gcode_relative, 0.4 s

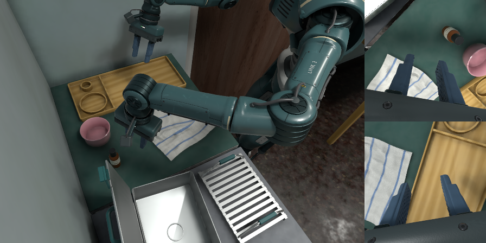R 566 151 994, 14 39 -91, 94 -35 0, 44. L 474 494 993, 13 -1 -99, 96 -27 13, 32. Base. Camera 308 860 1617, 7 -59 -80, -98 -20 6

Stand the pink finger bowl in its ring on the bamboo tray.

M100 (base) 14.0 34.3 -10.5
